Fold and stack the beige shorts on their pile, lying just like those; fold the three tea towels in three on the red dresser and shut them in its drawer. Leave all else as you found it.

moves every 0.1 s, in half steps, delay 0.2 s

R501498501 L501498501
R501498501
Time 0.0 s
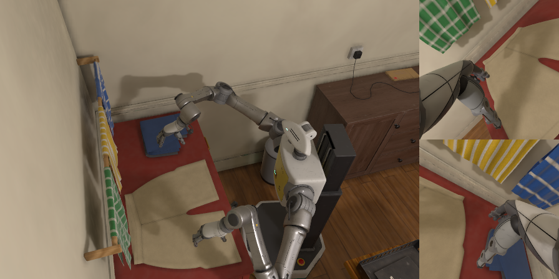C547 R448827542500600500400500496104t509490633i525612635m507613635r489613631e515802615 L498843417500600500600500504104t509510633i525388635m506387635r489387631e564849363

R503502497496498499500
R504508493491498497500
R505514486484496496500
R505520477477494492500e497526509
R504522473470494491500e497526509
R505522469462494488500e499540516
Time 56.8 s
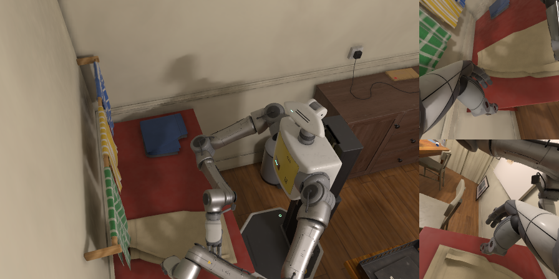C547 R503846406504598480491480402049t513519634i525583635m506584635r488585632e490815526 L462846380498599489560492420050t513482634i525416635m506416635r489415631e561804347

R433506552504522496500 L470506532507480498500t500496499i500502500
R433506552504522496500t500501500i500499500m500499500 L471506533508480500500t500499500i500501500m500501500r500501500
R432506554504524498500e495494540 L470506535508482500500t500497500i500501500
R432508551504524498500r500499500 L468506533507480498500t500501500
R432508548504522498500m500499500 L467506535507480498500
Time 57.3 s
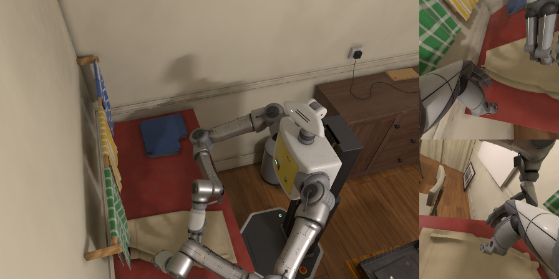C547 R485848420504598483470485406048t513519634i525583635m506583635r488584632e489816539 L453848388501600496573496431047t514480634i525417635m506417635r489416632e555808352

R430508547504522496500m501500500 L467508535506480500500t500501500m500501500r500501500
R430506547504524496500t500501500i500499500m500499500 L468508533506480500500
R430506547503524497500 L467508535507482498500
R430508547503522497500 L467508535507480498500
R430510544503522497500 L467508537506480500500
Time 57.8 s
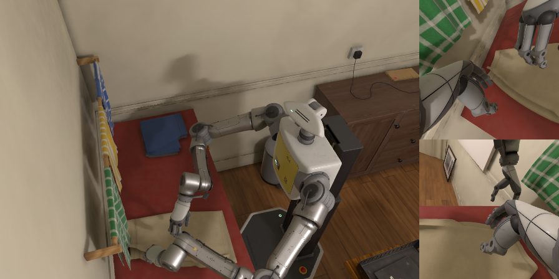C547 R465850433504599486449490414047t513519634i525582635m507582635r488583632e488815549 L444850397504600503584499446047t513481634i525418635m506418635r489417632e547811359

R429510543500522497500 L464508538504478501500
R429510543498522496500 L463510536504478501500
R427512541498522496500 L463512536506478500500
R426512540500524497500e497494503 L463512539506478500500
R424514538500524497500 L460514539504478501500
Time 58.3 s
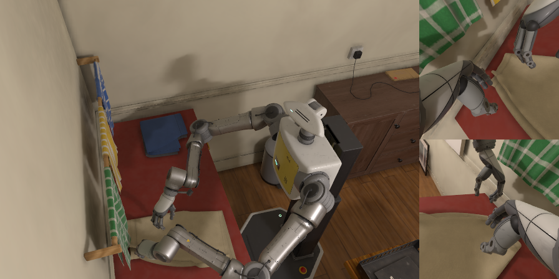C547 R446853444506599485433493426046t513520634i525582635m506582635r488583632e488815554 L433854407504599510593500464047t513481634i525418635m506418635r489417632e540815367

R424514538498522496500 L458516540504478501500
R424514536498522496500 L457516539503478500500
R423516534500522497500 L457516539503478500500
R424516533499522499500 L457516539504478501500
R426516531499524499500 L457518539504478501500
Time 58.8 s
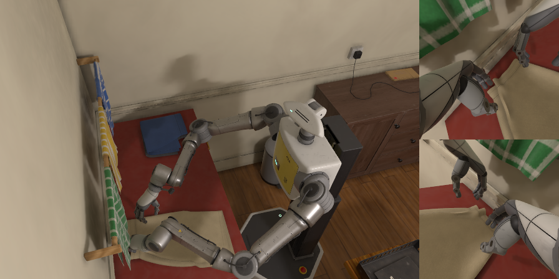C547 R424858454508598484418497442046t513520634i525582635m506582635r488583632e488814554 L421858417502599515599500483047t513481634i525418635m506418635r489417632e531818379

R428516528500522497500 L458516538503478500500
R434516525500520497500 L461514535503480500500
R447512518499516499500 L468512528501484501500
R461508515500512500500 L476510522501488501500
R473504510500508500500 L485504516501492501500
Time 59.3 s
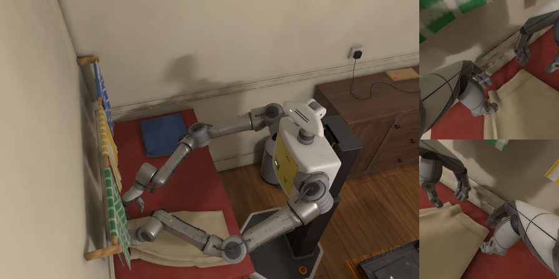C547 R404863461508598481409500459046t513520634i525582635m506582635r488583632e487813546 L409863427500598520600499503047t513481634i525418635m506418635r489417632e522818395

R485500505500506500500 L492502511501494501500
R496500502
hold
hold
hold
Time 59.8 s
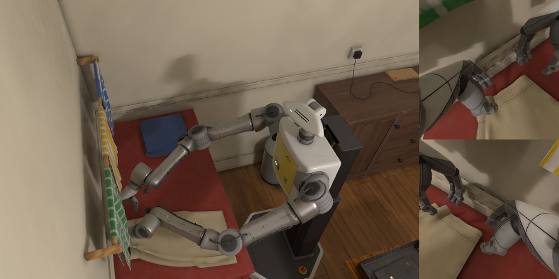C547 R399864463508598480407501464046t513520634i525582635m506582635r488583632e487812540 L406865430499598521600500508047t513481634i525418635m506418635r489417632e519818402

R501498501
hold
L504498498
hold
hold
hold
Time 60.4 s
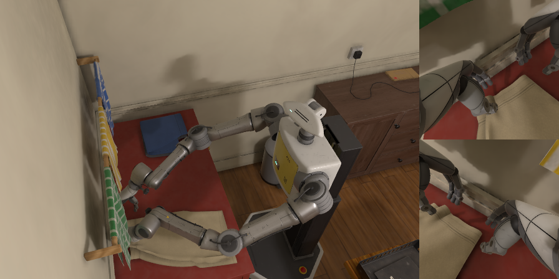C547 R398865463508598481407500464046t513520634i525582635m506582635r488583632e487812540 L406865429498598521600500508047t513481634i525418635m506418635r489417632e519818402

R504498501 L503500503
R504500501501500501500 L502504504
R504502501 L499508507499500499500
R506504500503502500500 L497512509
R506506500504502498500 L496518510499500499500
R504508498506500500500 L496520510499502499500
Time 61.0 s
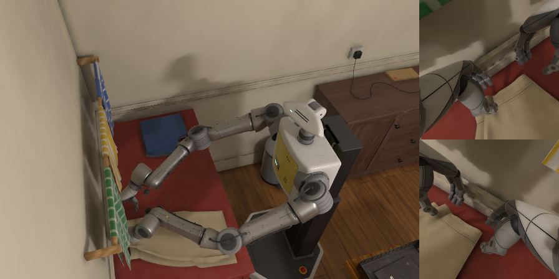C547 R398865463507598481407500464046t513520634i525582635m506582635r488583632e487812540 L405866430499598520600499508047t513481634i525418635m506418635r489417632e519818404

R506510497506500500500 L496520504499502499500
R506512497506502500500 L497522500497500497500
R506514497 L503522491
R506516494503500500500 L507516484
R508514489 L509512476500500500500
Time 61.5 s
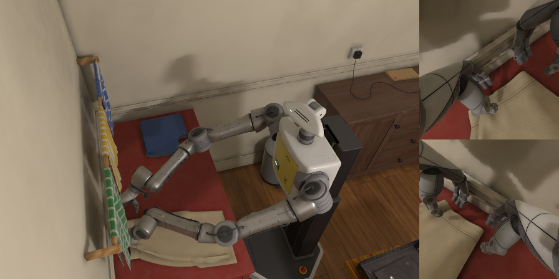C547 R399869463508599486406503466046t513520634i525582635m506582635r488583632e487812537 L403873431502598519600497508047t513481634i525418635m506418635r489417632e516816411

R508510483500500500500 L512506470
R508508480 L516502469
R511506477e502494466 L516500469
R511506477 L516500474
R508508483 L514498483
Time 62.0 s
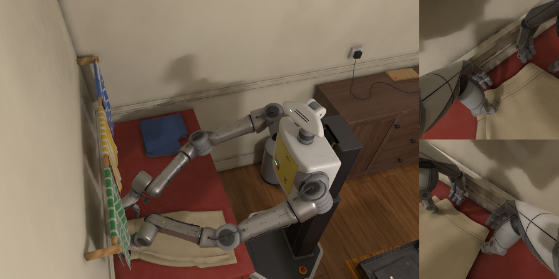C547 R400873458508599486406503466046t513520634i525582635m506582635r488583632e488814532 L405876424502598519600497508047t513481634i525418635m506418635r489417632e518818408

R508512489 L515502490e501498490
R507512493 L513502498
R506508497 L511500500
R507504498 L510498501
hold
